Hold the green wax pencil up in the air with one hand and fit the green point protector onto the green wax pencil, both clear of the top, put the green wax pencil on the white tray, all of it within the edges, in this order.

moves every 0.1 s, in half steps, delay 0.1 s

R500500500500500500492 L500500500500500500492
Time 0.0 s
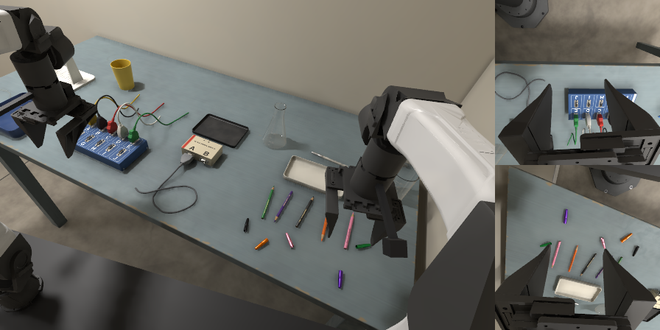C547 R549614312499600500403499525075 L396614360500600498403500525075

R504502509502506499500 L509504520505498503500
R512506524506516498485 L526508551513496509491
R520512536508526498500 L554514579522496513500
R528518544507536496492 L586520606529496515492
R534524549505540497500 L608526614533498514500
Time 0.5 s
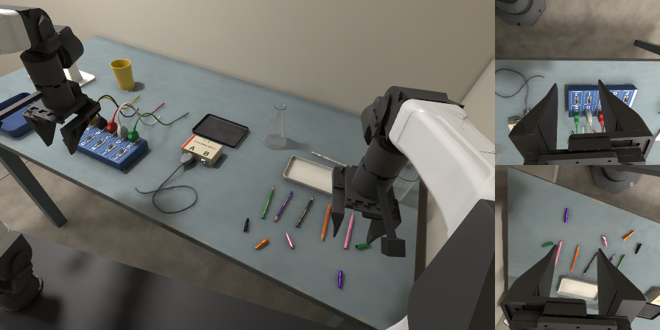C547 R551615314499600501405499532050 L402615366496600503404495526050

R536526551505542497492 L620526611532496512492
R536526551505542497500 L628528603531494508500
R537528546505540497500 L633528591531494506500
R536528544505540497500 L641528579532494502500
R538528544505540497500 L647530565531494500500
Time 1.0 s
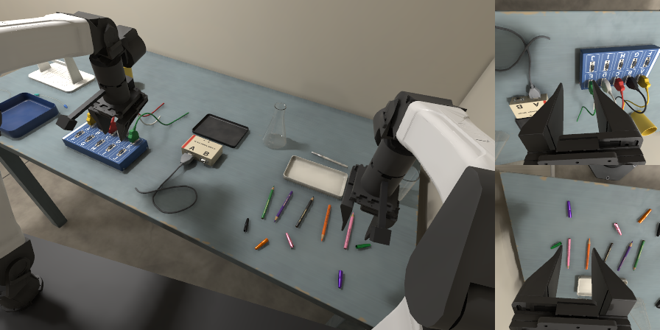C547 R556620319500600501415499552042 L426620382491598518405486529042

R540528541505540497500 L650528552531494498500
R542528543505542497500 L652528543528494497500
R544530540505542497500 L654530534527494493500
R544530540505542497500 L652534528527494491500
R545532538503540497500 L651536516526494489500
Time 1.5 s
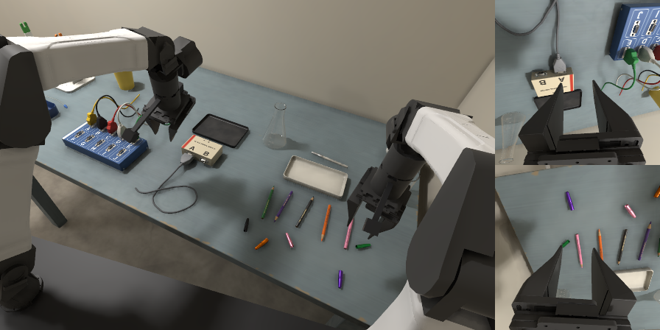C547 R562625324500600501429499570042 L454624387495594532406485529042

R545532538503540497500 L652538506526494489500
R547534537505540497500 L654538497526494487500
R549536537505540497500 L656538488525494485500
R550538534505542495500 L655540482525494483500
R552542532505542495500 L653542476522494482500
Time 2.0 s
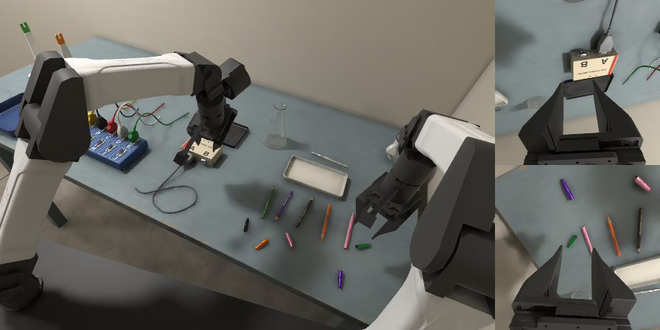C547 R569631328500600501446499584042 L481631384501590543405487529042

R552544532505542495500 L651544469522496480500
R554548531505542497500 L647546461521496478500
R552556524501540498500 L645546452519496478500
R547568515498540501500 L642548442517496477500
R544574509498538501500 L636550442517498477500
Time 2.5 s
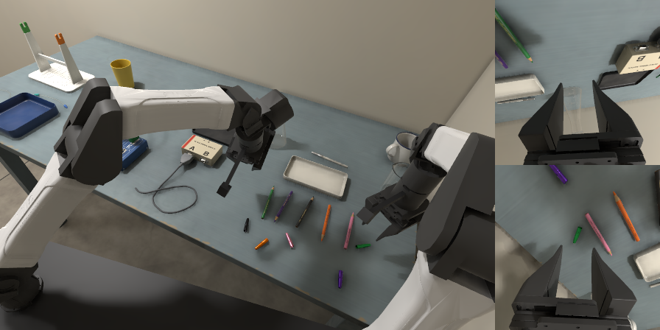C547 R577639331501600502466499594042 L506638374511585551405494531042

R539576506498534501500 L621552441513498478500
R528572497496526501500 L588562450509500485500
R513562488492518502500 L550572460503500495500
R505548486 L521566476501498502500
R499534488494506502500 L504552491
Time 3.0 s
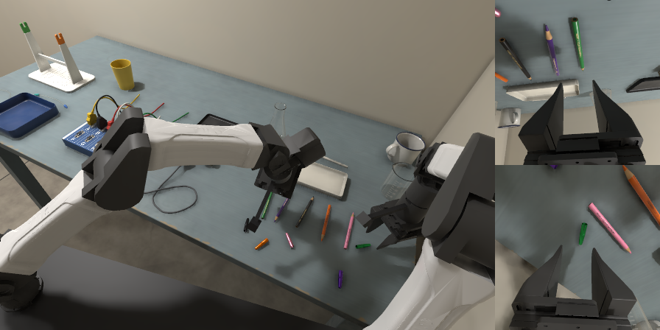C547 R581649331500600500479500598042 L522647362519582553406500534042

R500522492
hold
R503516495496504501495 L493530504501496504495
R495524503498506501500 L494516510503494497500
R484534519502508501496 L495496520508488490495
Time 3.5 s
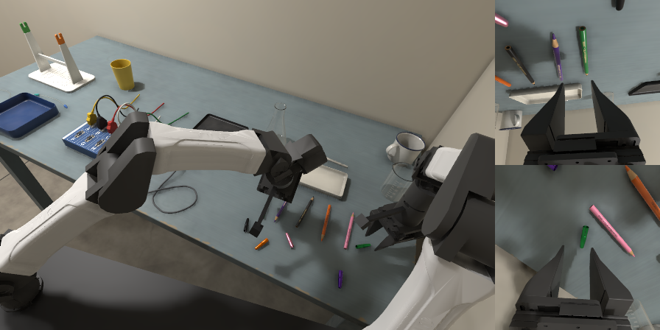C547 R581650331500600500480500598037 L522649362519582554406500533037

R477546525502510501500 L490492523509486485500
R477556523502510501495 L490490523510484483495
R477560514 L489502521509486485500
R483558506499506502496 L489530515506490492496
R487548499497504505500 L490546509502494499500
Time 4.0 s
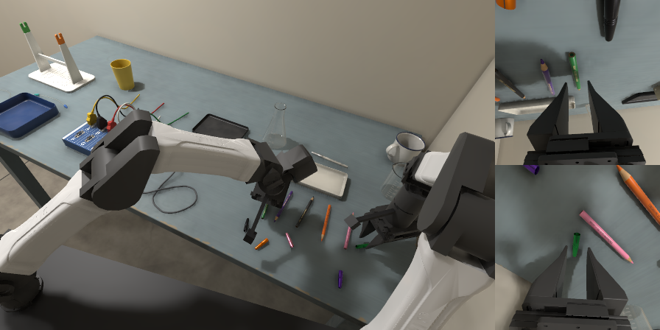C547 R578656333500600501483499599024 L517656363516582555404500528024

R488540495495502505500 L488546503501496502500
R488532493 L488538503501496504500
hold
L488532503499496504500
R487526491495500505476 L490530503499496504476
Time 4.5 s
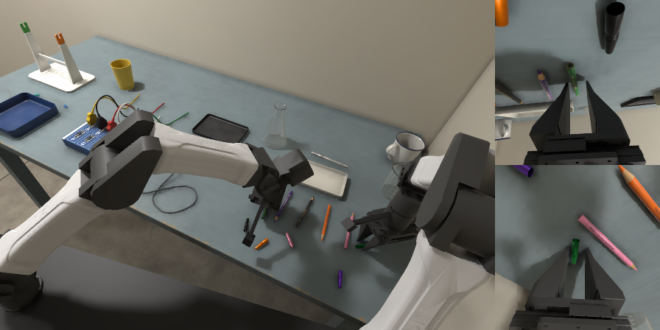C547 R578658333500600500484500599024 L517659363516582555404500528024

hold
L490528503
hold
R488526487493500504500
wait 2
R492490494497500503500 L500482500495502497500
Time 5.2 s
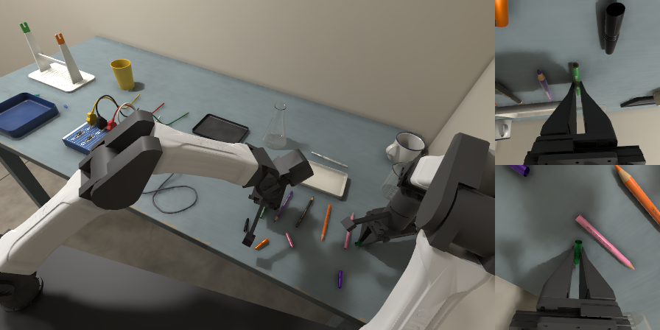C547 R578658334500600501484499599009 L517659363516582555404500528007

R494456502500502500500 L509442496489510490500
R489436507502502501500 L523422486482518480500
R487420514506502500500 L537410474473526470500
R481416522512500497500 L543410466470532463500
R472426520514500498500 L541422460467534461500
R463438524516500498500 L533446454465536462500
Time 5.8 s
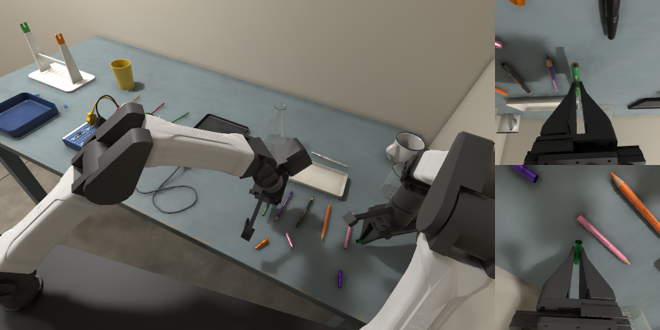C547 R577651335500600502484498599009 L520650360528585544407513535007

R460446529520500499500 L528468449464538464500
R454452531520500499500 L523474446466540464500
R449456528522500498500 L521468445467540461500
R447460528522500498500 L523454446470542458500
R446464529525498500500 L524440448471542454500
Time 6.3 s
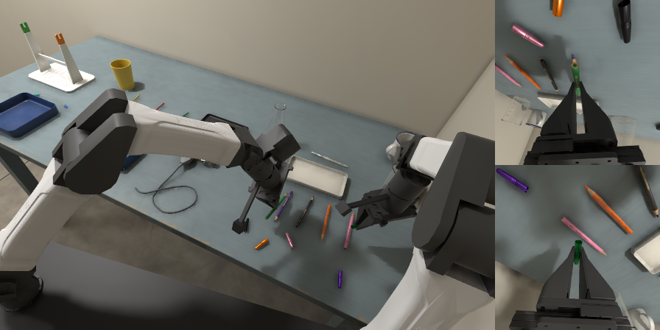C547 R570643339501599512482489598009 L521650352547586518418535546007

R445466527525498500500 L525432452475542451500
R444468525525498502500 L518430452475542451500
R442468523525498502500 L512430449477542450500
R440468522523498502500 L505430449477542450500
R439468520524498504500 L499430449479542450500
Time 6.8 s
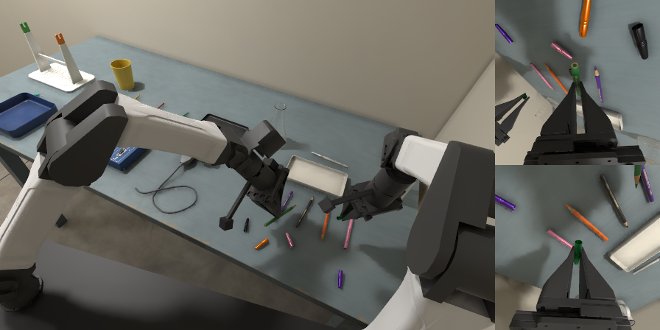C547 R560638341501597523479478595009 L522645344565575492438559552007

R439468518524498504500 L494426452481542449500
R437470512522498505500 L490422455480542447500
R436472507522498505500 L484418457482542447500
R439476504518498506500 L483420459482540449500
R446480498516498504500 L480426462484536455500
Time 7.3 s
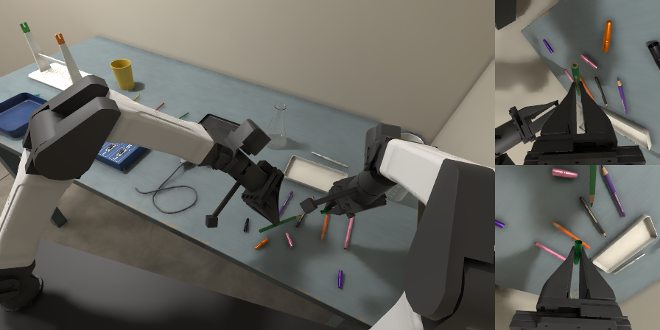C547 R549634342499595532476468592009 L519639336576557468464577552007

R459486494 L491448473487528464500
R471490493508500500500 L500472485490520476500
R482492494 L505484495
L504494501
hold
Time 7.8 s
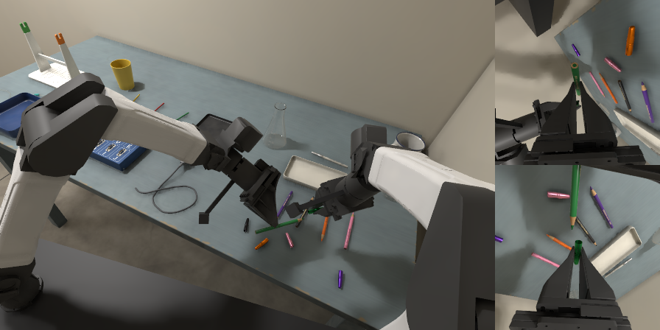C547 R542632341497593536475465590009 L517633331578543455481585549007

hold
R499498498
R499498496505504497500
R497502490
R497504488
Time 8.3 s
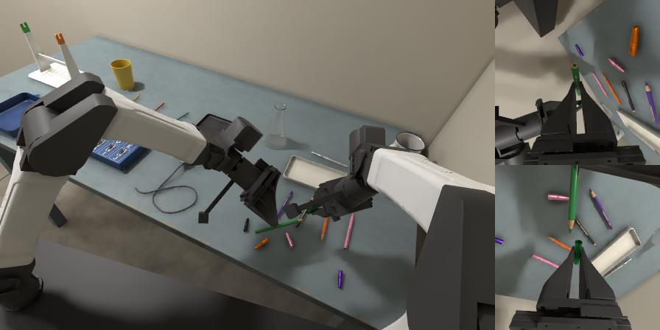C547 R542633340498593536476464590009 L517633331578542454483586549007

R495504489
R496504491504502499500
hold
hold
hold
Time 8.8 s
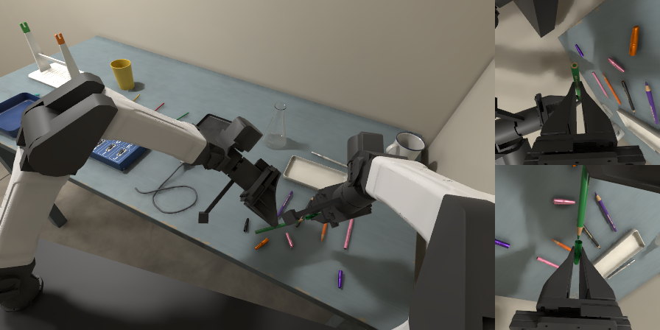C547 R541634338498593536476465590009 L517633331578542454483586549007

hold
R499494504505504497500 L503502503501502498500
R499496504505506495500 L501500498500500500500
R494496502 L499498498
R489496499
R484498496
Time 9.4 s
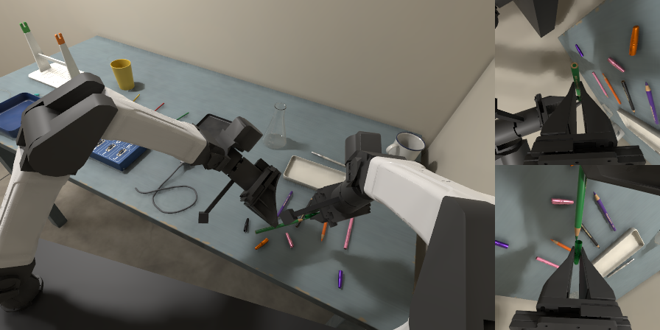C547 R540634338500593537477464590009 L517633331578542454483586549007

R480498493501504498500 L501498502502500499500
R467498486499502502500 L508496506505498497500
R453498477496498509500 L517490516509498494500
R432498462491492519500 L528482528517494487500
R415496450487488528500 L540474541524492481500
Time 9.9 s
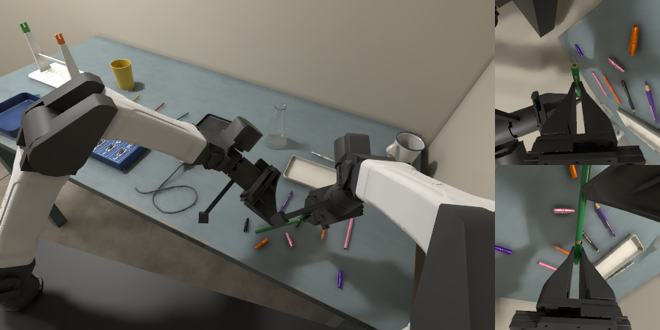C547 R536635336500594535476466591009 L518633331578542454483585549007

R393492437482482540500 L552462555532488473500
R373488424478476549500 L563452566541484467500
R359484413473472557500 L576442577548482461500
R345482404471468563500 L584432585553480457500
R347482404471468563500 L585432587552480455500
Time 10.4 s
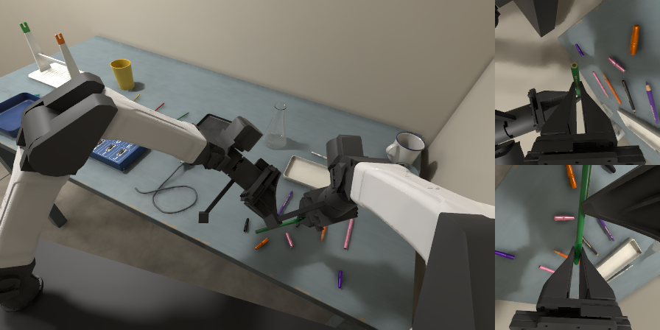C547 R531635334497594534475467591009 L518632331579542454483585550007

L585432587
R363482412473470561500
L585432587553478457500
hold
hold
R386490429476474552500 L573446572544482464500
R409494443480478542500 L558460557536486472500
R434498461485484531500 L542474541525490479500
R458500476491490519500 L525486524515494488500
R482500488496496507500 L511494510505498495500
R504500499499502498500 L498502499498500501500
R516500504500504494500 L490506492493502504500
R518500506502504491500 L487506491493502506500
R508502500499502496500 L495502495497500503500
R494502493497498503500 L501498502502498499500
R490502492 L503498503501498498500
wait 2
L503498503501498498525
hold
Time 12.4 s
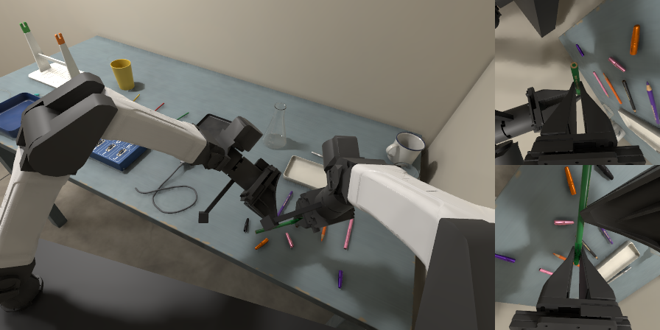C547 R532635335498594535476466591009 L517633331578542453483586549011

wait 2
L497498503
L475490500500502500500
L449478503498506501500
R493504489495500503500 L424466510500504500500
R496504491492502502500 L412450525499502498500
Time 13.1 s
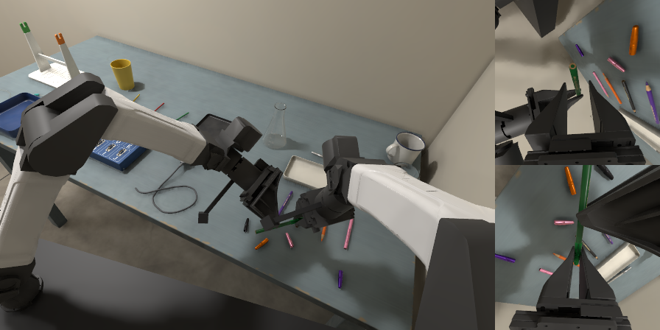C547 R532635335498594535476466591009 L515633331577542453483586549032

R511498510490512501500 L424432551506494492500
R526492537487522497500 L448426571511488487500
R545484575487534497500 L469440570513488488500
R559478608486542495500 L482458556512488491500
R570482618486546495500 L491472536
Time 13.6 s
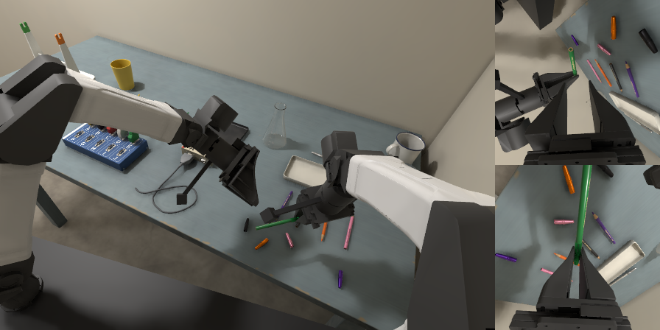C547 R534634340501595530483470594009 L504625343582542461482584551032

R572490618482548496500
R575504606481548497500
R579516595477550498500
R587530589476552496500 L503476505
R595542578474552496500
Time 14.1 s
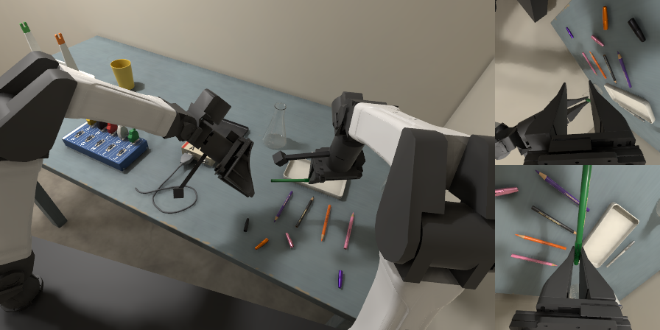C547 R547631366509596525508474596009 L503625345583542463481584551032

R599558569474552496500
R598572559475550498500
R590584553481546497500
R578594546485538498500
R552594524
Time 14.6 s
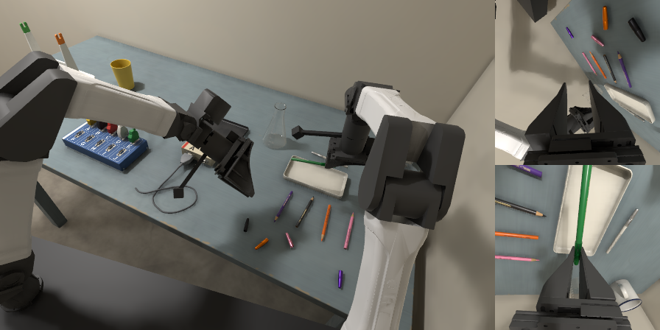C547 R564639383516598514534481592009 L503625345583542463481584551032

R528586505488516501500
R511564493
hold
hold
hold
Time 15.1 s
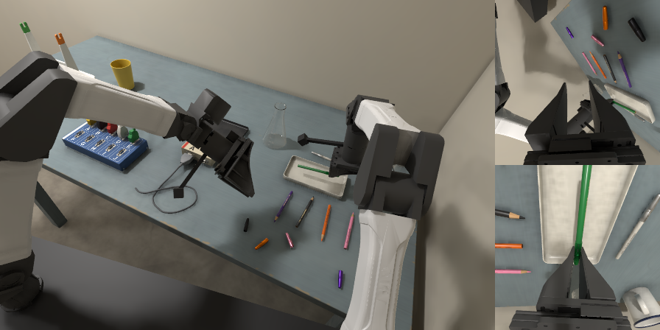C547 R568650384516598508541486590009 L503625345583542463481584551032

hold
hold
R497534505499500498500
R491546513502498499500
R487556514
R487564507
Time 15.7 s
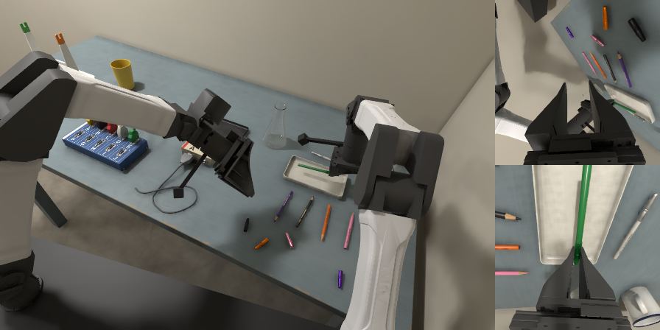C547 R567651386517598510541484590009 L503625345583542463481584551032

R484564502
R484560494494500502500
R488550493
R491544490494500502500
hold
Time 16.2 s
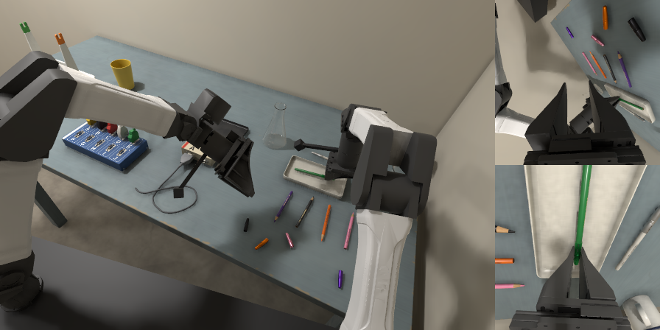C547 R566657386516598510540484590009 L503625345583542463481584551032

hold
hold
R499516496498500501500
R502504499500500500511
R504500499
hold
